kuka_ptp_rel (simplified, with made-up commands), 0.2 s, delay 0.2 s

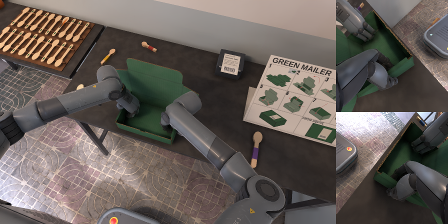R joints 55 45 -70 93 77 -63 -33, 569 -97 805, 0 -33 -94, 3 94 -33, 8, tips 16 35 123, 25 59 123, 6 60 123, -14 59 120. L joints 42 39 -49 91 68 -76 -44, 579 132 807, 2 33 -95, 1 95 33, 8, tips 16 -31 123, 24 -55 122, 6 -56 120, -13 -55 119. Torso joints 668. Base. Camera 209 -184 1659, 45 15 -88, 32 -95 0

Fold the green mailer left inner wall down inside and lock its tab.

R: PTP_REL {A1 0.01, A2 -0.07, A3 -0.01, A4 -0.10, A5 0.01, A6 0.00, A7 -0.03}
R: GRIP(25.3)
R: SET_thumb({thumb_x 0.5, thumb_y -8.3, thumb_z 0.0})
R: SET_index({index_x 1.2, index_y 8.2, index_z 1.0})
R: SET_middle({middle_x 0.0, middle_y 6.9, middle_z 1.0})
R: SET_ring({ring_x -1.2, ring_y 5.9, ring_z 0.6})
L: PTP_REL {A1 0.00, A2 -0.03, A3 0.00, A4 -0.09, A5 0.02, A6 0.02, A7 -0.06}
L: GRIP(23.8)
L: SET_thumb({thumb_x 0.7, thumb_y 6.6, thumb_z 1.2})
L: SET_index({index_x 1.1, index_y -9.1, index_z 1.5})
L: SET_middle({middle_x 0.0, middle_y -6.8, middle_z 2.5})
L: SET_ring({ring_x -1.2, ring_y -7.8, ring_z 1.0})
SET_base({forward 0.0, left 0.0, turn_left -0.04})
